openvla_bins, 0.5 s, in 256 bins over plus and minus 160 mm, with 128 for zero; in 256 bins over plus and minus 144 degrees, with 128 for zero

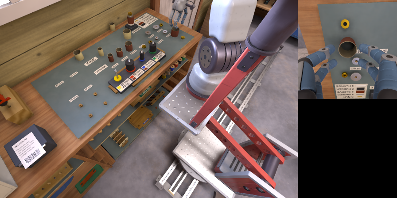R 179 -484 883, -1 49 87, -67 64 -37, 47, tips 18 -32 146, 18 31 146, -18 32 146, -18 -31 147. Base. Camera 1444, 1 -49 -87

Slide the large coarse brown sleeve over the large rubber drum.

126 130 131 128 128 128 96 128 128 128 128 128 128 128 128 128 128 128 128 128 128 128
